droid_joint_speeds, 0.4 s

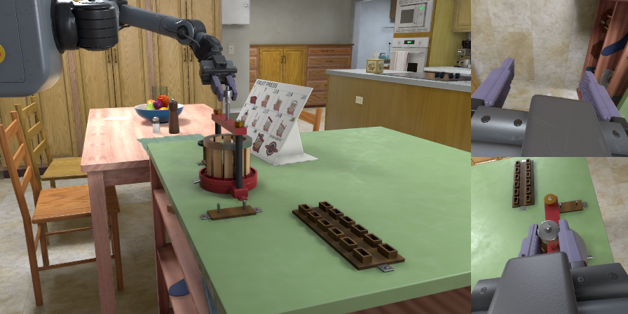R joints 101 -5 101 132 26 37 -65, 38 -570 251, -83 -15 -54, -19 98 0, 27. L joints 156 7 -138 120 -29 43 -162, 387 63 298, 0 0 -100, 0 -100 0, 94. Torso joints 563. Base. Camera -1043 -420 380, 95 -15 -27, -16 -99 0

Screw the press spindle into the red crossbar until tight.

[0.00, 0.01, 0.03, 0.00, -0.01, -0.01, 0.02, 1.00, 0.00, 0.00, 0.00, 0.00, 0.00, 0.00, 0.00, 0.00, 0.002, 0.000, 0.000, 0.000]
